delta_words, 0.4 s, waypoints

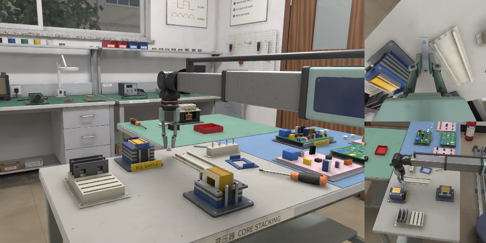R -43 286 1056, 0 100 0, 100 0 0, 15. Base. Camera 343, 0 19 98, 100 -2 0

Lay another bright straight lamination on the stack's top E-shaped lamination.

R right 98 up 24 near 152 ccw 16 close 6 B500500500
